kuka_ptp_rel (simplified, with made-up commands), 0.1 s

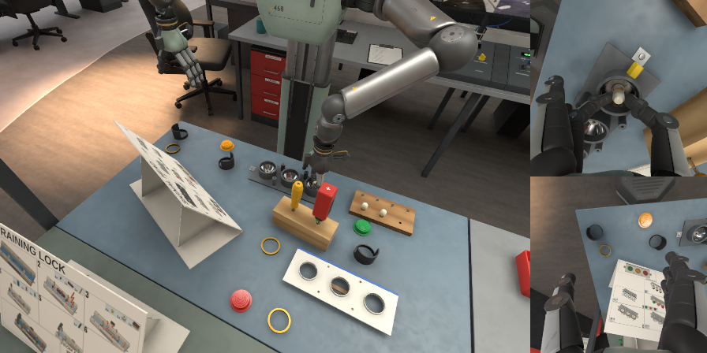R joints 131 52 -126 124 -74 18 67, 442 -275 318, 0 0 -100, 0 100 0, 126, tips 0 -75 145, 23 74 147, 0 74 147, -23 74 147. L joints 84 46 -118 106 -59 -13 -2, 447 247 49, 0 -1 -100, 87 50 0, 15, tips 0 17 144, 23 -83 144, 0 -16 146, -23 -79 145. Torso joints 834. Base. Camera 1103 356 759, -62 -28 -73, -44 90 2

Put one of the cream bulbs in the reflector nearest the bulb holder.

L: PTP_REL {A1 0.14, A2 0.07, A3 0.07, A4 0.17, A5 -0.17, A6 0.04, A7 0.11}
L: GRIP(22.6)
L: SET_thumb({thumb_x 0.0, thumb_y 3.8, thumb_z 0.0})
L: SET_index({index_x 0.0, index_y -5.8, index_z -3.4})
L: SET_middle({middle_x 0.0, middle_y -4.2, middle_z 0.3})
L: SET_ring({ring_x 0.0, ring_y -5.2, ring_z -3.1})
